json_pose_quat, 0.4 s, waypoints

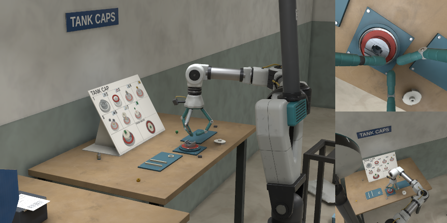R 537 -376 36, 0 4 -100, 8 -100 -4, 21, tips 0 -17 167, 15 9 167, -14 8 167. Base. Camera -437 1571 731, 48 -84 -25, -87 -49 0
{"arm": {"position": [0.537, -0.376, 0.036], "rotation": [0.021, -0.999, -0.038, 0.001], "gripper": 0.021, "thumb": [0.000, -0.017, 0.167], "index": [0.015, 0.009, 0.167], "middle": [-0.014, 0.008, 0.167]}, "base": [0.000, 0.000, 0.000]}

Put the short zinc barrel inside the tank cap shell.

{"arm": {"position": [0.537, -0.375, 0.054], "rotation": [0.021, -0.999, -0.038, 0.002]}}
